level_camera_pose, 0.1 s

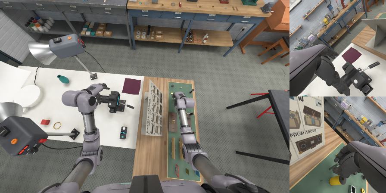R 284 865 311, 0 100 0, -15 0 99, 13, tips 15 34 124, 22 62 125, 5 63 125, -11 40 66, -27 37 59. L -285 620 251, 0 100 0, -29 0 -96, 96, tips 15 12 123, 26 -105 124, 5 -106 125, -16 -106 122, -40 -102 103. Base. Head -3 69. Camera 939, 0 93 36, 100 0 0
R571716328500600500485500599013t500500500i500500500m500500500r500500500l500500500 L429655313500600500471500404096t500500500i500500500m500500500r500500500l500500500 B500500500 E500500

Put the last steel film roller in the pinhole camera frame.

R571716328500600500485500599008t500502500i500496500m500496500
